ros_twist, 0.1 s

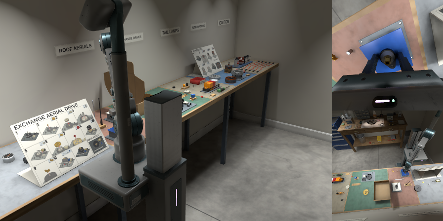R 356 -221 913, 1 0 -100, 34 94 0, 52. Base. Camera -799 817 1637, 57 -73 -38, -79 -61 -2

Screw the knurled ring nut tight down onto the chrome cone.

twist: {linear: {x: 0.003, y: 0.000, z: 0.059}, angular: {x: 0.00, y: 0.00, z: 0.00}}
gripper: {position: 0.052}
cmd_vel: {linear: {x: 0.000, y: 0.000}, angular: {z: 0.00}}
